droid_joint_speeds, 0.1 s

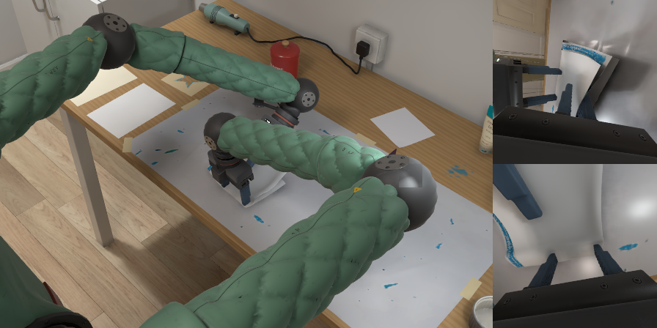R joints 88 5 -113 91 79 -67 95, 713 201 14, 14 -1 -99, -8 -100 0, 70. L joints 85 25 -117 62 124 -106 -61, 807 231 27, -76 6 -65, 64 -4 -76, 12. Torso joints 664. Camera 36 -527 1070, 50 51 -70, 71 -70 0

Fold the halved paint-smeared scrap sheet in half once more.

[0.00, 0.00, 0.00, 0.00, 0.00, 0.00, 0.00, 0.36, 0.00, 0.00, 0.00, 0.00, 0.00, 0.00, 0.00, 0.85, 0.000]
